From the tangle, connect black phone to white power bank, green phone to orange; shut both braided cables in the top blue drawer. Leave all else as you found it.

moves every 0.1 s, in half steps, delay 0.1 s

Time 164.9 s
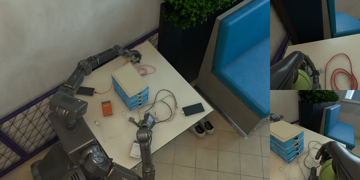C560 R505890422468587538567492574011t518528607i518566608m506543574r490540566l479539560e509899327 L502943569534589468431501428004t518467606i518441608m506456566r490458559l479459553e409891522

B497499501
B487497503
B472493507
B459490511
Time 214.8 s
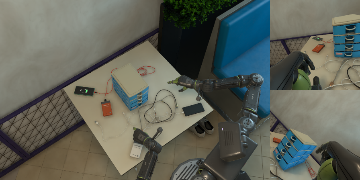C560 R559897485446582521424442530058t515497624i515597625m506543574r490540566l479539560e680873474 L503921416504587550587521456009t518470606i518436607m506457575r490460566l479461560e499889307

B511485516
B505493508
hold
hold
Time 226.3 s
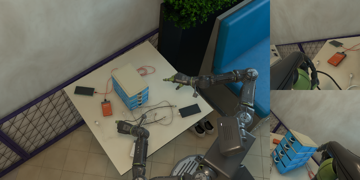C560 R554896488445582519423442527070t515489623i515604624m506543574r490540566l479539560e675873485 L474921430480588544592532478000t518455606i518441607m507455563r490457556l478458551e501888326

hold
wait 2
R494508480494504500500t500503501i500495502
R488520462490508500500t500511501i500481497
R484524452488510500500i500482497
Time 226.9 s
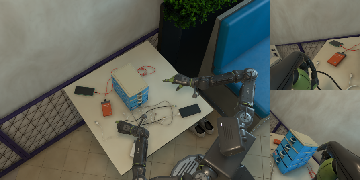C560 R554898485446582518424443530069t515489623i515603624m506543574r490540566l479539560e674873485 L474921430480587544592532478000t518455606i518441607m507455563r490457556l478458551e501888326

R484522452488512500500t500512500i500487493
R484522454488512500500t501509496i502488485
R484524454488510498500t501511490i502489487
R484524454486510498500t501513483i501490491
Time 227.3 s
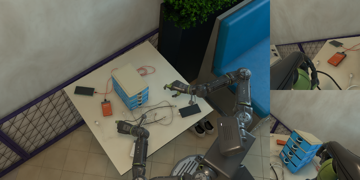C560 R550904476447584515427447542041t515505623i516579613m506543574r490540566l479539560e666876488 L473921430480588544592532478000t518455606i518441607m507455563r490457556l478458551e501888326

R484524454486510500500t501511486i501491498
R486524454488510500500t501511491i501489500e450510506
R486524456488510498500t501510497i501495500e446508504
R484522456488510500500t501512499i501495500e444512502
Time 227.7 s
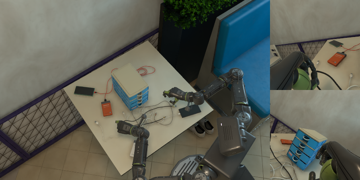C560 R547909466449585511430451552021t517519607i517567608m506543574r490540566l479539560e655878489 L473921430480588544592532478000t518455606i518441607m507455563r490457556l478458551e501888326

R484526454488510500500t500506500i500499499
R486526454488510498500t500499499i501494498m500500499r500500499l500500499
R486524456486510498500t500498500i500499500m500501500r499500500l500500499
R488524460486512498500t500502500r500500501l499500500
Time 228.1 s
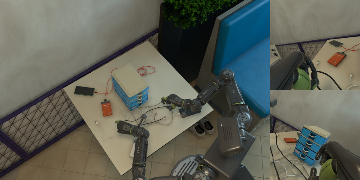C560 R543915457450586506434457561012t517526606i518563607m506543574r490540566l479539559e643882489 L473921430480587544592532478000t518455606i518441607m507455563r490457556l478458551e501888326

R492524464488512498500m500500501r500500501l500500501 L502498498
R498526472488512496500t500502499i500498499
R506526484486514496500t501508497i502491496m500500498r500500498l501500498
R514526494486514494500t501501500i500501500m500501500r500500499l501500500
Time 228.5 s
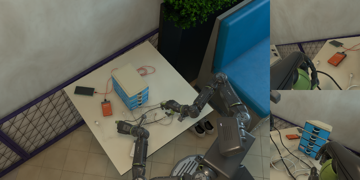C560 R542921450452588503439465571010t517529606i518563607m506543574r490540566l478539560e633887487 L473921430480587544592532478000t518455606i518441607m507455563r490457556l478458551e501888326

R520526502488514492500t500500501i499503501m500500501
R524526506488514492500r500500501l500500501e506504500
R524526508486516492500
R524526508486516492500
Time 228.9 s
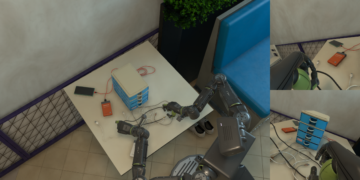C560 R545926450457590499445474579009t518530606i518564607m506543575r490540566l479539560e633890487 L473921430480587544592532478000t518455606i518441607m507455563r490457556l478458551e501888326

R524528508486516490500
R524528508486516490500
R526528508486516492500
R526528508488516492500
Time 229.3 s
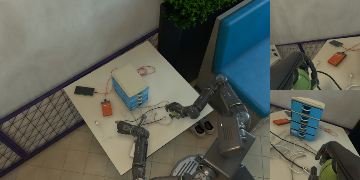C560 R551933452463593494455488588009t517530607i518564608m506543575r490540566l479539560e635892486 L473921430480588544592532478000t518455606i518441607m507455563r490457556l478458551e501888326

R524528508488514492500
R520532508488512492500
R514536508490510494500
R506544504494508496500e502514496
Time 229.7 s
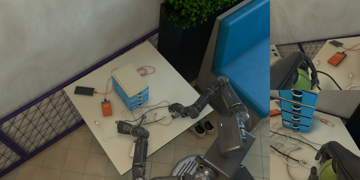C560 R556939453467594490463497593009t517530607i518564608m506543575r490540566l479539560e638895486 L473921430480587544592532478000t518455606i518441607m507455563r490457556l478458551e501888326

R500548502e500516496
R500532500
hold
hold
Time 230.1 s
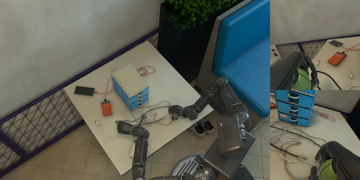C560 R556949454468594488466500594009t517530607i518564608m506543575r490540566l479539560e638898485 L473921430480588544592532478000t518455606i518441607m507455563r490457556l478458551e501888326

hold
hold
hold
R500498500
hold
R500496500
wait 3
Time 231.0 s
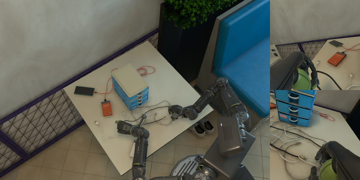C560 R556948454468594488466500594009t517530607i518564608m506543575r490540566l479539560e638898485 L473921430480587544592532478000t518455606i518441607m507455563r490457556l478458551e501888326

R498510504
R496520508
R496524506
R498522504
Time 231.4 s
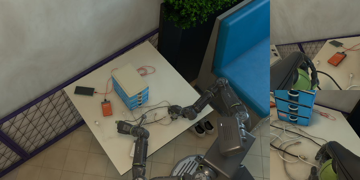C560 R555951455468594488466500594009t517530607i518564608m506543575r490540566l479539560e639899485 L473921430480587544592532478000t518455606i518441607m507455563r490457556l478458551e501888326

R498520502
R500516500
R502508500
hold
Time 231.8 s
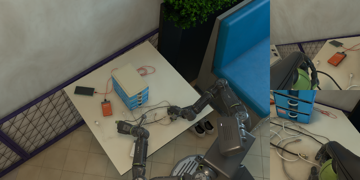C560 R555955456468594488466500594009t517530606i518564608m506543575r490540566l479539560e639902484 L474921430480587544592532478000t518455606i518441607m507455563r490457556l478458551e501888326

hold
hold
R502502500t500505500i501495500
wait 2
Ri500495500
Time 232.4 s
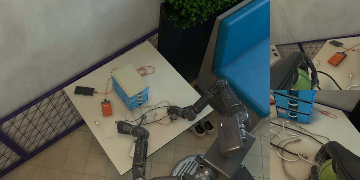C560 R555955456468594488466500594005t518532606i518561608m506543575r490540566l479539560e639902484 L474921430480587544592532478000t518455606i518441607m507455563r490457556l478458551e501888326

Ri500495500
Rt499502500
Rt499503500i500495500
R502502498t499503500
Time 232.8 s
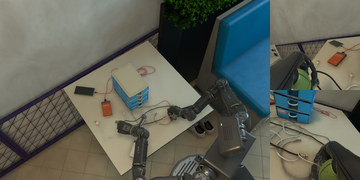C560 R555955456468594488466500594000t518535606i519556608m506543575r490540566l479539560e639902484 L473921430480587544592532478000t518455606i518441607m507455563r490457556l478458551e501888326

Rt500503500i501496500
Rt500503501i501496500
Ri501496499
Rt499504500i500496499
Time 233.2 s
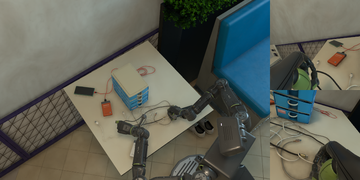C560 R555955456468594488466500594000t518537606i519552608m506543575r490540566l479539560e639902484 L474921430480587544592532478000t518455606i518441607m507455563r490457556l478458551e501888326

Rt500501499i500498499m500500499
Rt500506497i501494496m500500497r500500498l500500498
Rt501510495i502490494r500500497l501500497
Rt501511494i502490493m500500497
Rm500500497r500500497l501501497
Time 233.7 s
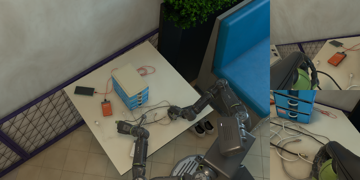C560 R555955456468594488466500594000t518538606i520551607m506543572r490540564l479539558e639902484 L473921430480587544592532478000t518455606i518441607m507455563r490457556l478458551e501888326

Rm500500497r500500497
Ri502490494m500500497l501500498
Rm500500497r500500497l500500498
Rm500500497l500500498
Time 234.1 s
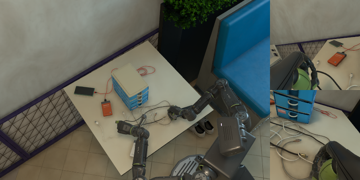C560 R555955456468594488466500594000t518538606i519550607m506543568r490540561l479540555e639902484 L474921430480587544592532478000t518455606i518441607m507455563r490457556l478458551e501888326

Rm500500497r500501497l500500498 L500496498t501492495i502508496
Rm500500497l500501498 L492492496t501491494i502509495
Rr500501498 L486488494t501490494
Rm500501498 L482486492
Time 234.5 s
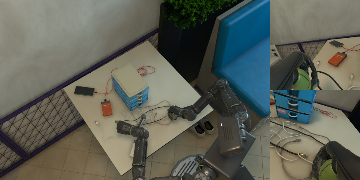C560 R555955456468594488466500594000t518538606i519550607m506544565r490541558l479540553e639902484 L473921430480587544592532478000t519455606i519441607m507455563r490457556l478458551e501888326

Rr499501499l500501499 L482486492
L482486492
Rm500501499r500501499 L482486492
Rr500501499 L480486490
